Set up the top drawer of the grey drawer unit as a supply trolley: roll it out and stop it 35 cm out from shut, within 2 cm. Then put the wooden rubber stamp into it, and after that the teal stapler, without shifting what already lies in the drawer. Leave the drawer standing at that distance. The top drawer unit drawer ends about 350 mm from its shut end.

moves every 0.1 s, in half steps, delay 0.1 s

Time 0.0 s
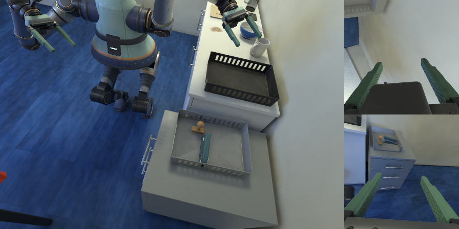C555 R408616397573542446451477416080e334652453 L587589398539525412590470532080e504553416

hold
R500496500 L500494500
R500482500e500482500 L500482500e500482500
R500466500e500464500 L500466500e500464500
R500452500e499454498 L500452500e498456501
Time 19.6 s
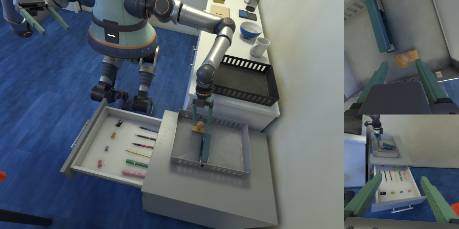C555 R408599397573542446451477416080e334634453 L557667353516594469413528541058e573599436

L507544486
L504528491
L501514496
hold
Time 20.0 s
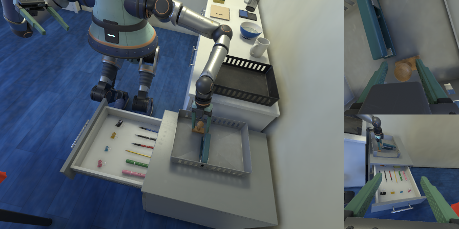C555 R408599397573542446451477416080e334634453 L558677350516594469413528541058e571604433

hold
L500500500500500500460
L500500500500500500460
L500498500500500500460
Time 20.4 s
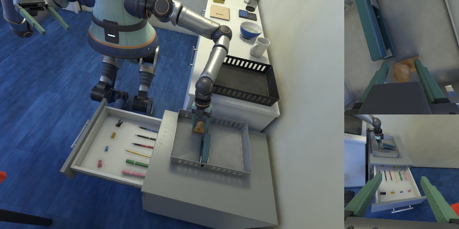C555 R408599397573542446451477416080e334634453 L558678350516594469413528541044e571605433

L500498500500500500460
L500498500500500500465
hold
hold
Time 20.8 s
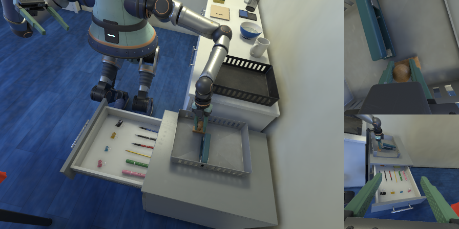C555 R408599397573542446451477416080e334634453 L558677350515594469413528541029e571604433

L502496499
L500484500
L495466497
L491452498
L481450497
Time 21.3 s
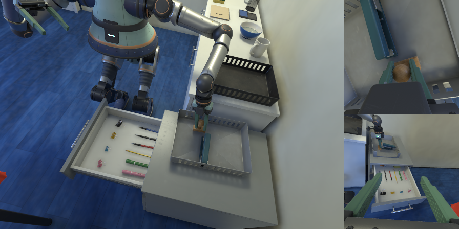C555 R408599397573542446451477416080e334634453 L557672350516594469413528541029e572603433

L472456495
L476472496
L483482496
hold
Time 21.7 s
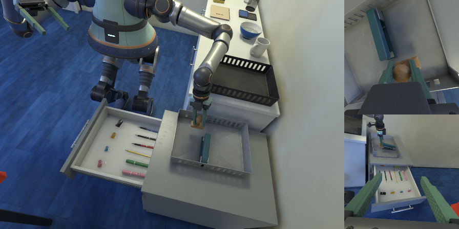C555 R408599397573542446451477416080e334634453 L552664349515594469413528541029e571603432

hold
hold
hold
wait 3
L489502497500502500500
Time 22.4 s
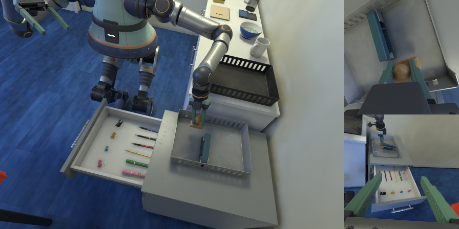C555 R408599397573542446451477416080e334634453 L552664349515594469413528541029e571603432

L473506491500506500500
L448512483500514500500
L427516475499518498500e475534459
L409520470500522500500e467538451
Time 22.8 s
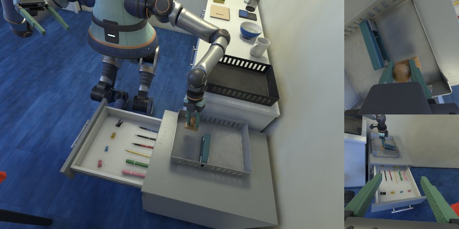C555 R408599397573542446451477416080e334634453 L544666346513594469416528547029e569607429

L398520466500526500500
L396520467500526500500
L392522466498526501500
L394522466498526501500
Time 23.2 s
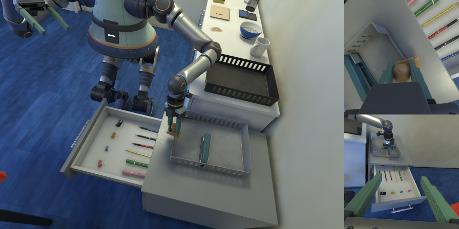C555 R408599397573542446451477416080e334634453 L522670339508594467427528562029e560616417

L396522467498526501500
L394522466498526501500
L394522467500526500500
L396520467500526500500
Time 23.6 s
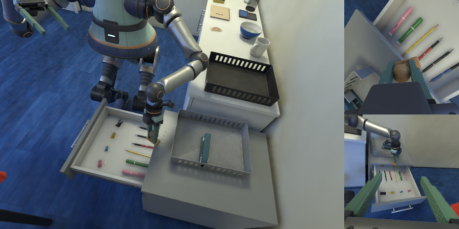C555 R408599397573542446451477416080e334634453 L496676330500594466442528576029e542625404

L394522466498526501500
L394522467498526501500
L397522469498524501500
L401528468498524501500
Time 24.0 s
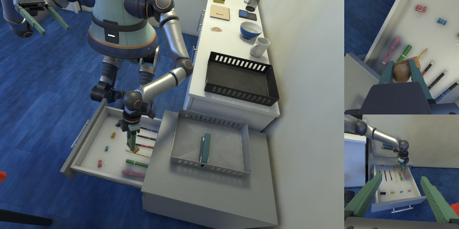C555 R408599397573542446451477416080e334634453 L476681324494594467456528585029e529627397

L410540472498522501500
L435560480498516501500
L462578487500510500500
L484580494
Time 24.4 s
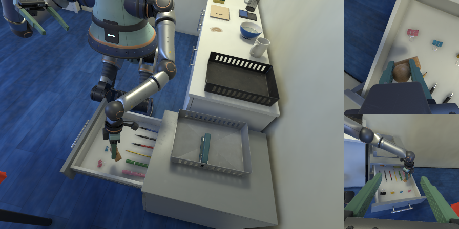C555 R408599397573542446451477416080e334634453 L458694318490594468469528591029e507630394

L496568499
L501548502
L502530501
L502514499
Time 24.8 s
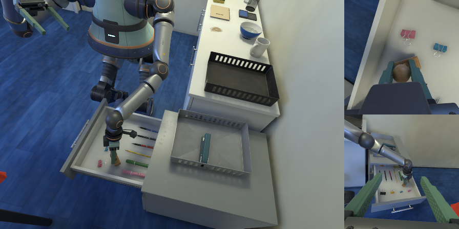C555 R408599397573542446451477416080e334634453 L458705318489594468470528591029e502633395

L500504500
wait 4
L500498500
hold
hold
hold
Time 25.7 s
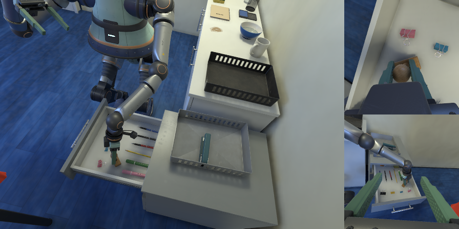C555 R408599397573542446451477416080e334634453 L458706318489594468469528591029e501633395

L499500498500500500521
hold
hold
hold
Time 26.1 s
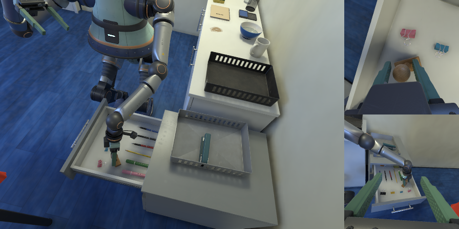C555 R408599397573542446451477416080e334634453 L458706317489594468469528591048e501633395

hold
hold
L501494504
L504482507e524494496
L507464513
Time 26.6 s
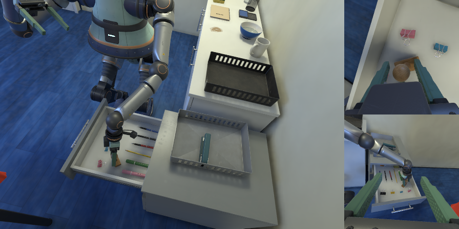C555 R408599397573542446451477416080e334634453 L458704318489594467469528591050e503632395

L511440520
L527426524501494502506
L551422522501486504500
L574432516502480506500
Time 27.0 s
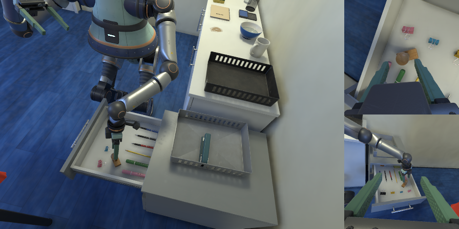C555 R408599397573542446451477416080e334634453 L462691322490594467466528590056e513630395

L591446509502476506500
L600456505502472506500
L602460504502470508500
L602464504502470508500
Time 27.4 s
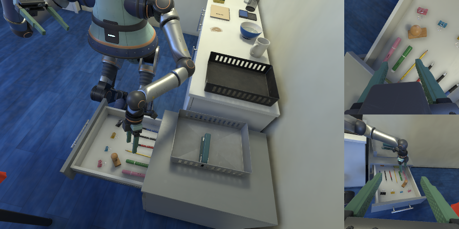C555 R408599397573542446451477416080e334634453 L485678325492593465446525580056e535627400

L606464503502470506500e565474527
L604468504502470506500e561470528
L606470503502468506500
L607474505502470508500
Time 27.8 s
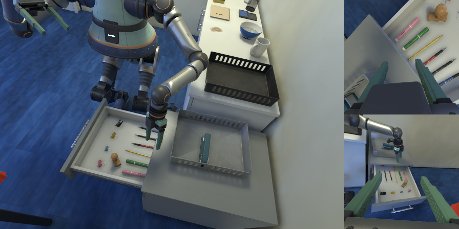C555 R408599397573542446451477416080e334634453 L509670326496593464427522565056e549621407

L607476505502470508500
L608478503502468506500
L609482505502468506500
L611484504500468506500
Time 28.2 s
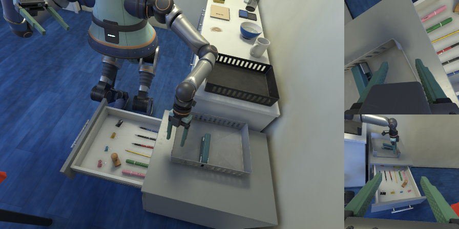C555 R408599397573542446451477416080e334634453 L532665327499593464413517547056e558616415

L609486505500470506500
L600490505502472506500
L588494504502474506500
L571496504501478504500
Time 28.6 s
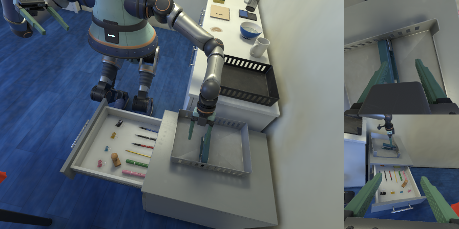C555 R408599397573542446451477416080e334634453 L554663328502593464404512527056e563613420

L552496503501486502500
L531498500501492502500
L513500501
hold
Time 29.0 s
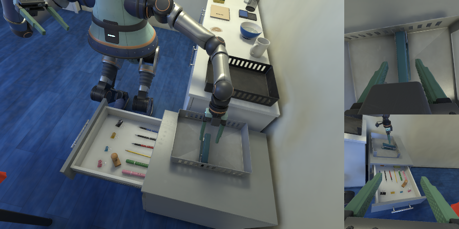C555 R408599397573542446451477416080e334634453 L562662329503594465402510519056e564612421

hold
hold
L499510496
L500522492
L500540485
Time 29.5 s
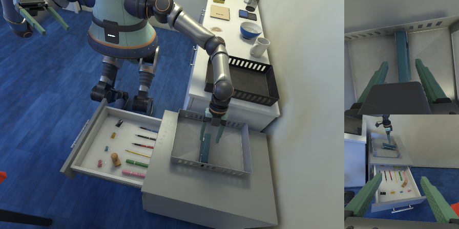C555 R408599397573542446451477416080e334634453 L562664328503594465402510519056e563613420

L501554479
L502562477
L502560477
L502542483
